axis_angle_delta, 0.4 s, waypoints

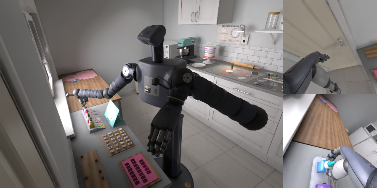R 211 -829 99, 0 0 -100, -71 -71 0, 22, tips 10 28 124, 25 63 125, 7 67 125, -10 43 56, -22 42 51. L 466 323 474, 0 0 -100, -100 0 0, 96, tips 15 12 123, 21 -106 124, 4 -106 125, -13 -107 122, -28 -104 102. Base. Camera 809 577 860, -64 -63 -44, -67 74 -7

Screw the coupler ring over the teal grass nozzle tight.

right position: -0.2 0.1 0.0; rotation: -0.17 0.05 -0.98 0.8; gripper: 0.6; thumb: 0.1 0.2 0.0; index: 0.0 -0.1 0.0; middle: 0.0 -0.1 0.0; ring: 0.0 0.0 0.0; little: 0.1 -0.1 0.1
left position: -0.1 0.1 0.0; rotation: -0.71 -0.70 -0.09 0.1
base: 0.0 0.0 0.0
